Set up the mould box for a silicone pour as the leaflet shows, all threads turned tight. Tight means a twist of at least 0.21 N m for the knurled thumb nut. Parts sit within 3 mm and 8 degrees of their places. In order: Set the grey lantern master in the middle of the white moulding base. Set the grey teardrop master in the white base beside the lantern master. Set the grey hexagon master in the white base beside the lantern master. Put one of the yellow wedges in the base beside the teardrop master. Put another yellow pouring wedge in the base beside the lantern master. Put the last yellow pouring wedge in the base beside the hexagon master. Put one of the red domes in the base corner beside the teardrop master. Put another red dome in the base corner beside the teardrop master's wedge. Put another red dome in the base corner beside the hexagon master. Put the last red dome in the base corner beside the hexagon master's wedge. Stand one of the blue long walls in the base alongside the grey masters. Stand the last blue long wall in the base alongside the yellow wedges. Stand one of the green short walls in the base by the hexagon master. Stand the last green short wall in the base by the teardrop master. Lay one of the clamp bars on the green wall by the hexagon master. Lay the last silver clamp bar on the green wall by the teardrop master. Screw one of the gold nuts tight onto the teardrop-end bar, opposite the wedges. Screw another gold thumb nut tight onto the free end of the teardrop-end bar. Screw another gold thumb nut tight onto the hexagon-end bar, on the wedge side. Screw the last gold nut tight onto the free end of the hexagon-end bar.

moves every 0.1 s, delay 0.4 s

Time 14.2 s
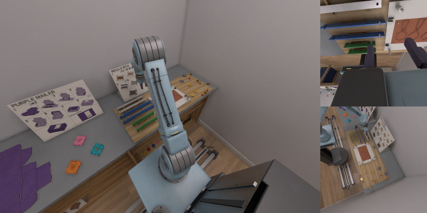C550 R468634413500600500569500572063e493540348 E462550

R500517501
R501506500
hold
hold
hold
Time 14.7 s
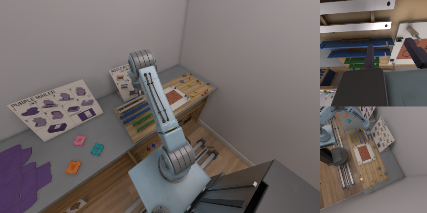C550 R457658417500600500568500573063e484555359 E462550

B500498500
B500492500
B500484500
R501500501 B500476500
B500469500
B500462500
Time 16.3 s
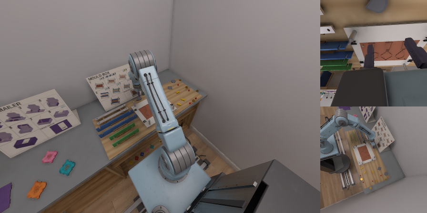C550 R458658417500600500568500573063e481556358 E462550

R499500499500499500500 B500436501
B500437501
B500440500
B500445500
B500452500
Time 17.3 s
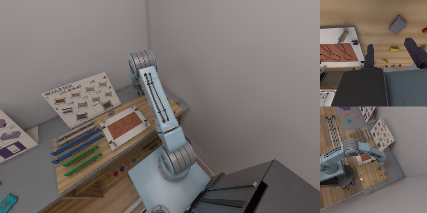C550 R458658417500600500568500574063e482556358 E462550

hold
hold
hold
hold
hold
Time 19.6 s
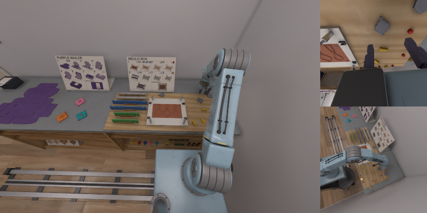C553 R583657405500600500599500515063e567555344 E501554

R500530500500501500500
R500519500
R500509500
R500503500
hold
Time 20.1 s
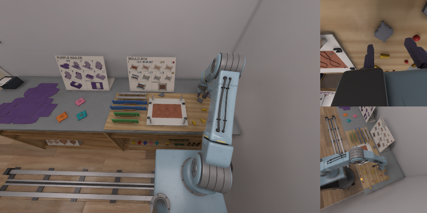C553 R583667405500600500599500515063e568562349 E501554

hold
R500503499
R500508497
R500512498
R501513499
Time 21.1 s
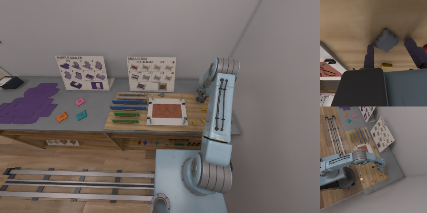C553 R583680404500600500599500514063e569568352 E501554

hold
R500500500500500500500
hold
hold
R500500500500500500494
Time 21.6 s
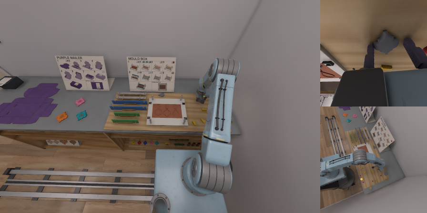C553 R584681404500600501599500515057e570568352 E501554

hold
hold
R500497500
R499493499
R495485498
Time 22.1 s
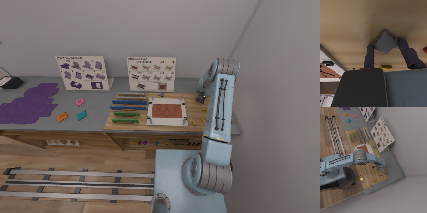C553 R584681404500600501599500514051e570568352 E501554

R488479495500501500500
R472477488500502500500
R456480481499503500500
R448486478499503500500
R444493476500503500500
R443497475500504500500
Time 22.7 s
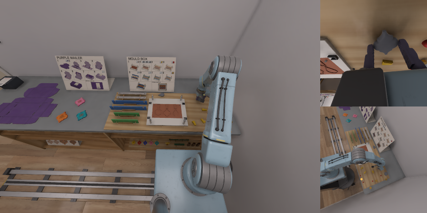C553 R581675403500600501599500514051e568563350 E501554

R443499475500504500500
R444500476500504500500
R445501477499504500500
R444502476499504500500
R444504476500503500500
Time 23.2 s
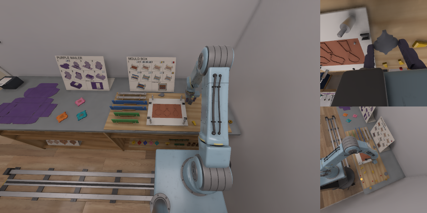C553 R553668391500600501600500507051e549551343 E501554

R449507478500503500500
R457510481
R470514487500501501500
R484515493500501500500
R495510498
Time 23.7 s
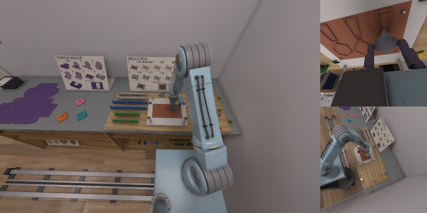C553 R523669378500600501600500500051e527548337 E501554

hold
hold
hold
R500500499
R501501498
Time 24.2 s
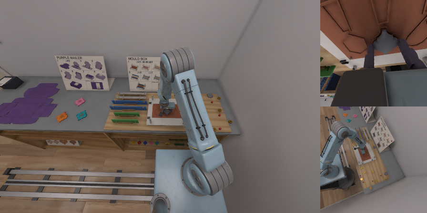C553 R509675372501600501600499497051e517551336 E501554

R501503497
R501505498
R500506499
R500505500
hold
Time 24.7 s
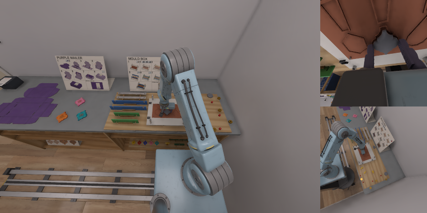C553 R509676371501600501600500497051e517551337 E501554

hold
R500501500501500500510
R500501500501500500508
hold
hold
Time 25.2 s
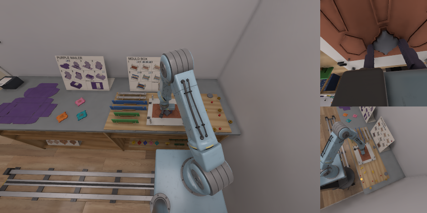C553 R509678371500600501600500497051e516553338 E501554

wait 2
R499497500
R499492501500498500500
R499484508500490500500
R499479517500479500492
R499482530499466500500
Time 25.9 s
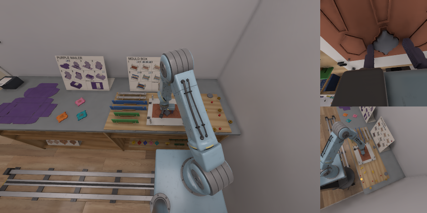C553 R509678371500600501600500497059e516552338 E501554

R499487541499455500500
R500494546500450500500
R500497544500450501500
R499500543500451500500
R499502544500451500500
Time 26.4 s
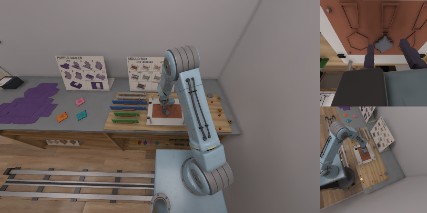C553 R508670378500600501596500528051e521549337 E501554

R499505543500454500500e513531522
R500509542500458500500
R499514531501469501500
R499516516501483501500
R500510506501492500500
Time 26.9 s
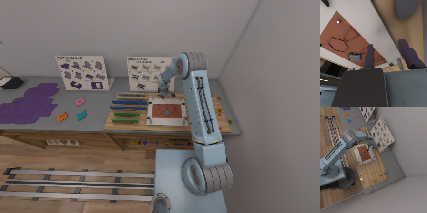C553 R508668402500600500534500594051e533561349 E501554

R500504502500498500500
hold
hold
R499500499500500500500
hold
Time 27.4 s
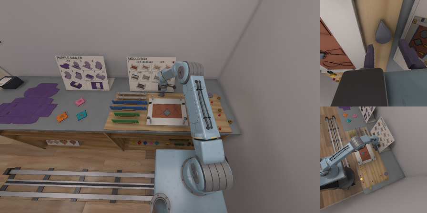C553 R508674416500600500486500599051e536574357 E501554

hold
R499500500
hold
hold
hold
R499504500
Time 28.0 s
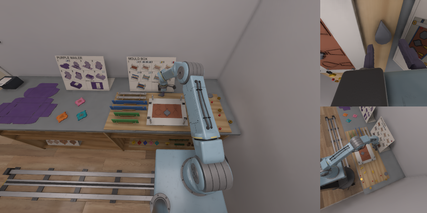C553 R508674416500600500486500599051e536574357 E501554

R498508500
R499512500
R500513500
R500511501
R500508502
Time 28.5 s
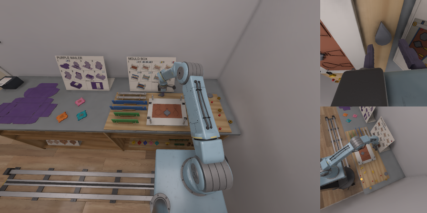C553 R507675416500600500486500599051e536575357 E501554

R500504502
hold
hold
R500500500500500500484
hold
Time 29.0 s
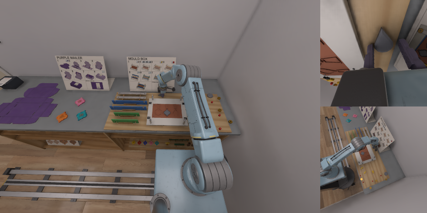C553 R507681416500600500486500599051e535579358 E501554

hold
hold
hold
hold
R500500500500500500494
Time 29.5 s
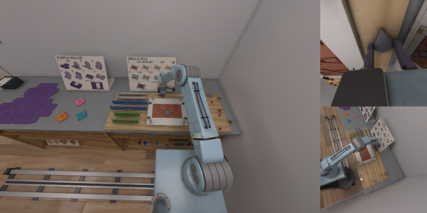C553 R507681417500600500486500599039e535580359 E501554

hold
R501500500
hold
hold
hold
R500498500
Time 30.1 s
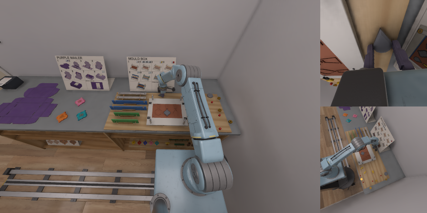C553 R507681417500600500486500599038e535580359 E501554

R500493500500501500500
R502484496500508500500
R505476488500518500500
R512475473500531500500
R517480459500542500500
R521487452500550500500
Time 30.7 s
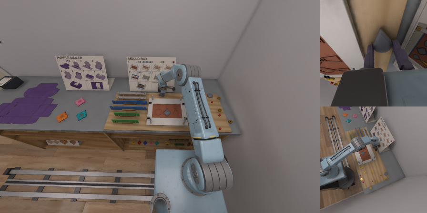C553 R507679416500600500488500599038e536579358 E501554

R520494452499551500500
R521499452499551500500
R521501450499551500500
R521505451500548500500
R520511453500543500500
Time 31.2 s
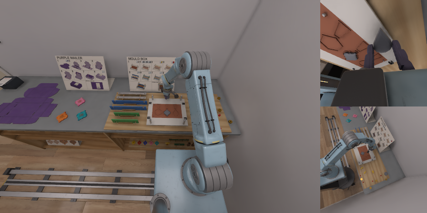C553 R516668398499600501557499582038e535558348 E501554

R515515467499530500500
R508516482499518500500
R503511493500508500500
hold
R500501500
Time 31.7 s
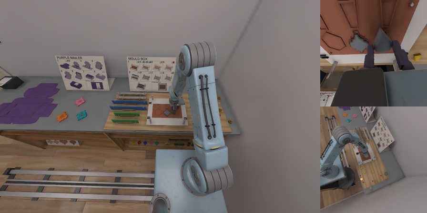C553 R526670374499600502599500515038e532547338 E501554

hold
hold
hold
hold
R499502500499500500500
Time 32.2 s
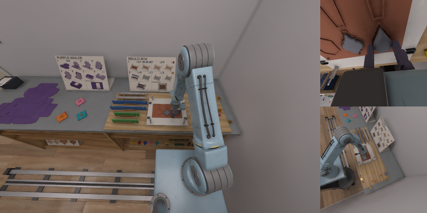C553 R528675369500600501600500497038e532548339 E501554

R499505500
R500506501
R500506500
R500504500
R500502500
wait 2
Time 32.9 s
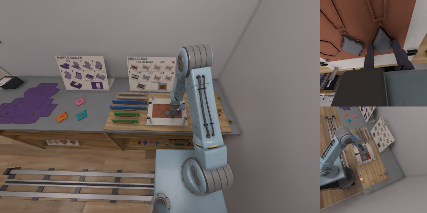C553 R528677369500600500600500498038e532550340 E501554

R500500500500500500500
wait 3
R500500500500500500510
R500500500500500500508
hold
hold
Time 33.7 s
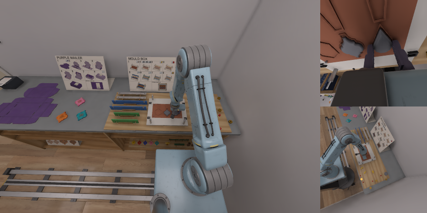C553 R528678369500600500600500498038e531550341 E501554

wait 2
R499496500
R499490501
R506484505
R516480510500500500513
R532482519
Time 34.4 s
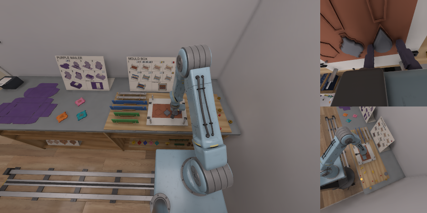C553 R528678369500600500600500498046e531550341 E501554

R544487527
R550493531
R552496532500501500500
R551499532
R552500532
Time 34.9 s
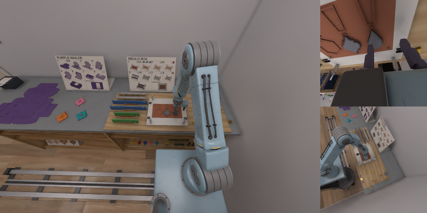C553 R535669374500600501600500497059e537546338 E501554

R553500532500501500500
R550499531
R550500531
R552500532
R551502531500501500500
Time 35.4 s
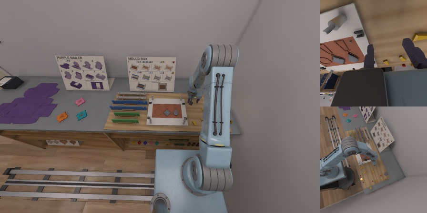C553 R563667392500600500600500497059e555551343 E501554

R550504531
R546508528
R540511525
R525514516
R513515508
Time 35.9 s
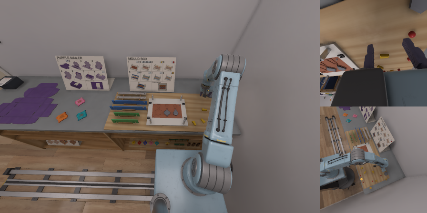C553 R588667407500600500600500496059e572564349 E501554

R504509502
R501503501
hold
hold
R499503500
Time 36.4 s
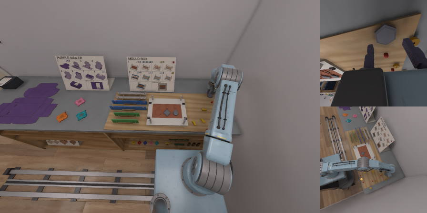C553 R609673420500600500600500495059e582582354 E501554

R499507500
R500512500
R500513500
R501511500
R502508500
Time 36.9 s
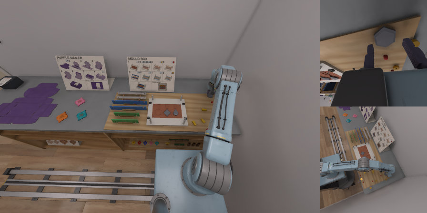C553 R609675420500600500600500495059e583583355 E501554

hold
hold
R500500500501500500485
hold
hold
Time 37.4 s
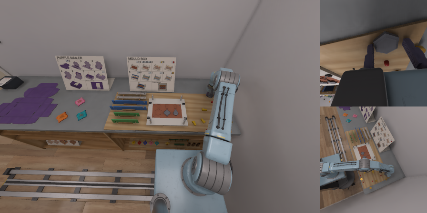C553 R609680420500600500600500495059e583587356 E501554

hold
R500500500500500500494
hold
hold
R500497500
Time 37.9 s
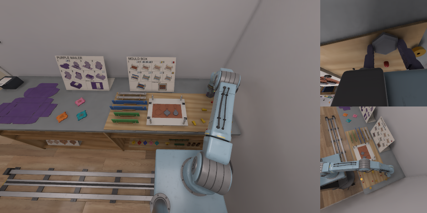C553 R610681420500600501600500495048e583587356 E501554

R500492500
R498481499500502500500
R493470497500504500500
R479461492499507500500
R464458487499510500500
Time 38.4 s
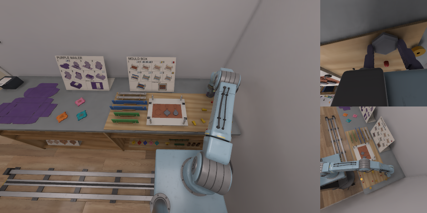C553 R610680420500600501600500495048e583586355 E501554

R450467483500512500500
R441479479500513500500
R438491477499514500500
R437497477499515500500
R437500477499516500500
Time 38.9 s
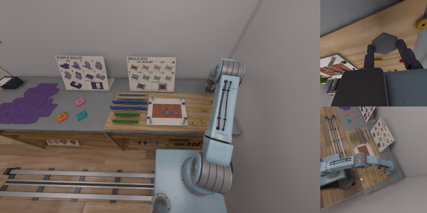C553 R598662416500600501598500482048e576570351 E501554

R437501477500517500500
R436500477500517500500
R438500478499516500500
R438500478499516500500
R437500477500516500500
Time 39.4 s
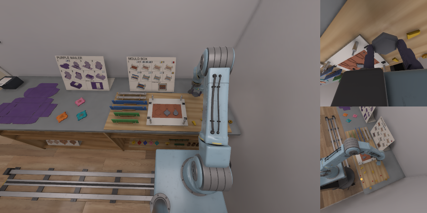C553 R564658403500600501589500455048e554553345 E501554

R438500477500515500500
R439502478500515500500
R437507477500514500500
R440513478500513500500
R449524481500511500500
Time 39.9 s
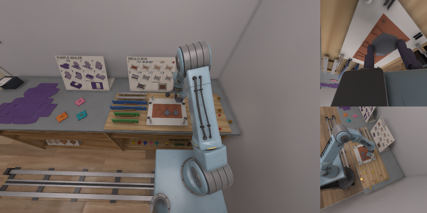C553 R533658392500600501573500432048e529547337 E501554

R461533486500509501500
R477533492500507501500
R490526496500504500500
R498513499
hold
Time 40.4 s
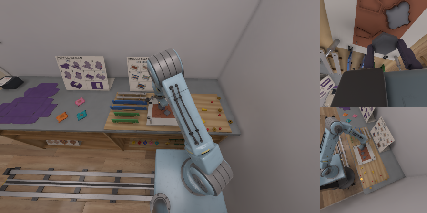C553 R499666379501600501552500415048e506550329 E501554

hold
hold
R500501500
R500503501
R500505501
R500505500
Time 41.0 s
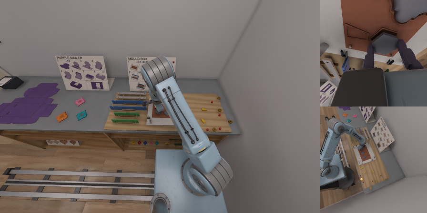C553 R495675378500600501548501412048e500557332 E501554

R501505500
R501504500
R500503500
hold
hold
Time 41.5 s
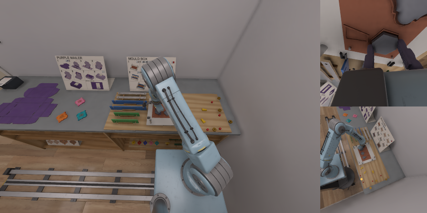C553 R495677378500600501548501412048e500558333 E501554

R500500500
hold
hold
hold
R500500500500500500510
R500500500500500500508
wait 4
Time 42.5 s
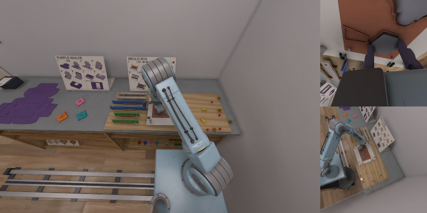C553 R495678378500600501548501412050e500559333 E501554

R500496501
R501491501
R507481498500495501500
R516474492500488501474
R535476484500480500500
R550482477500473500500
R559489474500467500500
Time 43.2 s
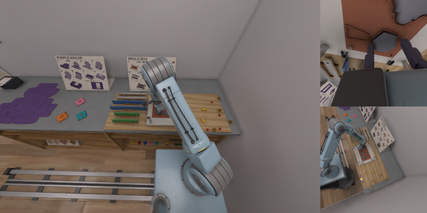C553 R495675378500600501549501413056e500557333 E501554

R559494473500464500500
R560498472499462499500
R560499472499463499500
R561501472500463500500
R560504473500465500500
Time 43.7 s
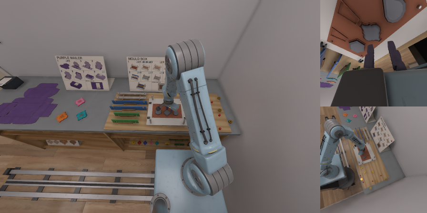C553 R519665367499600501584501445030e520543330 E501554

R554510475500470499500
R546516479500476499500
R532520485500484500500
R515519493500492500500
R504511498500497500500
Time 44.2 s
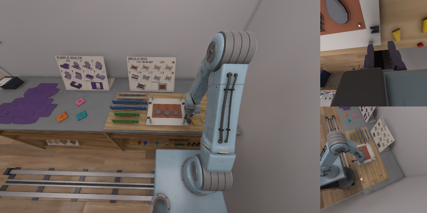C553 R552666353500600501599500510030e550537329 E501554

hold
hold
R500500500500500499500
hold
hold
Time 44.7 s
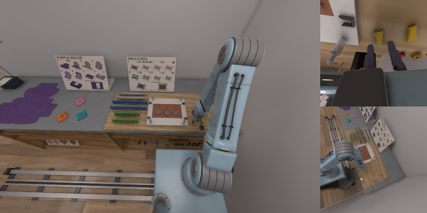C553 R564674347500600501595500532030e563542334 E501554

R500504501
R500508501
R500511501
R501512500
R502511501
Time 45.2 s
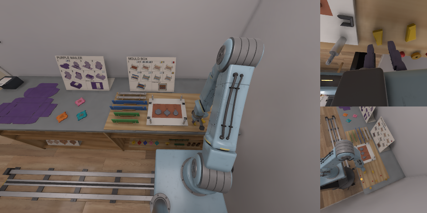C553 R564674347500600501595499532030e562542334 E501554

R502509501
hold
R500501500
hold
R500500500500500500485
